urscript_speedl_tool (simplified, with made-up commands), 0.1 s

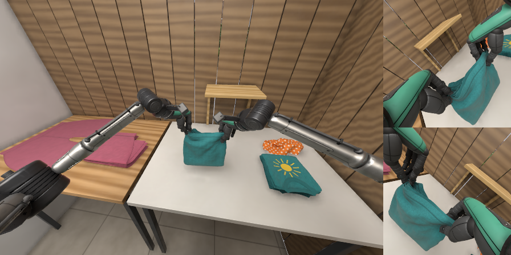R 123 326 426, -13 98 14, -12 -16 98, 2, tips 17 36 125, 21 54 127, 4 51 127, -12 47 122, -27 49 109. L -23 305 448, 17 98 7, -52 15 -84, 0, tips 14 -42 123, 22 -52 126, 5 -46 123, -13 -47 122, -28 -49 109. Base. Camera 1342, -1 54 84, 100 2 0

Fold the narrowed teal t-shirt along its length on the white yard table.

right: speedl(in_tool([-0.017, 0.053, 0.003, 0.07, 0.02, 0.00]), a=5)
right: rq_move(255)
right: set_thumb([0.000, 0.000, 0.000])
right: set_index([0.000, 0.000, 0.000])
right: set_middle([0.000, 0.000, 0.000])
right: set_ring([0.000, 0.000, 0.000])
right: set_little([0.000, 0.000, 0.000])
left: speedl(in_tool([-0.028, -0.058, 0.000, -0.06, 0.00, 0.00]), a=5)
left: rq_move(255)
left: set_thumb([0.000, 0.000, 0.000])
left: set_index([0.000, 0.000, 0.000])
left: set_middle([0.000, 0.000, 0.000])
left: set_ring([0.000, 0.000, 0.000])
left: set_little([0.000, 0.000, 0.000])
set_base([0.000, 0.000, 0.00])
